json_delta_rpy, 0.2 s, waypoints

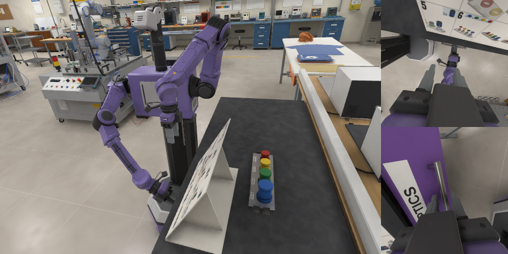R 465 186 683, 0 82 -57, -1 -57 -82, 32. L 401 168 1011, 0 0 -100, 100 0 0, 45. Base. Camera 1127 487 1502, -82 -27 -50, -27 96 -7

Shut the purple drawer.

{"right": {"position": {"x": 0.2, "y": -0.7, "z": -0.9}, "rotation": {"roll": 0.1, "pitch": -0.1, "yaw": -0.1}, "grip": 0.44}, "left": {"position": {"x": -0.3, "y": 1.0, "z": -0.2}, "rotation": {"roll": -0.1, "pitch": 0.0, "yaw": 0.0}}, "base": {"forward": 0.0, "left": 0.0, "turn_left": 0.1}}
